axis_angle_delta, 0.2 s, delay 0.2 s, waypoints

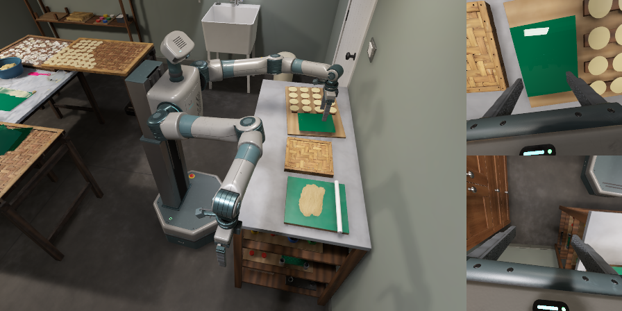R 496 -634 1050, -1 0 -100, 0 100 0, 128. L 790 318 980, 0 0 -100, -15 99 0, 100. Base. Camera 644 -1048 1971, -20 66 -72, 96 27 -1

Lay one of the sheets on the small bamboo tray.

right position: 0.0 -0.1 -0.1; rotation: 0.73 -0.68 -0.04 0.3
left position: 0.0 -0.2 0.1; rotation: 0.71 0.18 -0.68 0.4
base: -0.1 0.1 0.5
